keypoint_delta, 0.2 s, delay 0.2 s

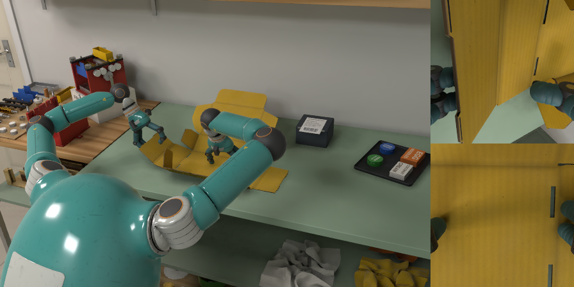R -19 921 1475, 18 92 34, 92 -3 -38, 106, tips 0 -62 146, 12 61 146, -12 61 147. L -277 887 1562, 48 85 -22, 77 -53 -37, 46, tips 0 32 129, 12 -31 131, -12 -32 131. Base. Camera 942, -3 49 87, 100 7 0

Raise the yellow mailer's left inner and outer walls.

R499512501513501492486502503t500501501i500500500m500486502 L541443481507489498519492492t500500500i500500500m500500501 B500500500
